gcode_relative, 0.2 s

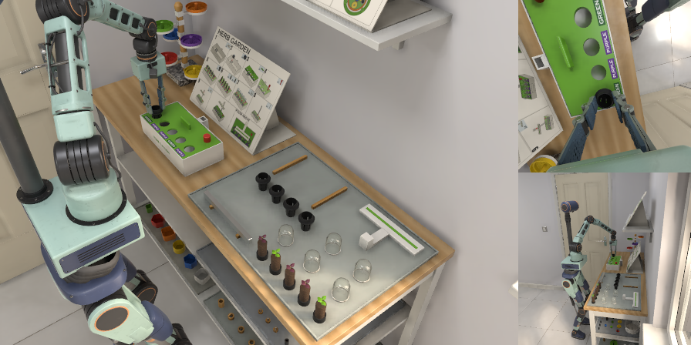R 390 392 119, 0 0 -100, -100 1 0, 35. Base. Camera -151 -935 1058, 44 60 -67, 80 -60 0

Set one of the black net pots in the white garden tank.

G91 G1 X0.3 Y-0.5 Z-13.9 A0.0 B0.0 C0.0 S32.0
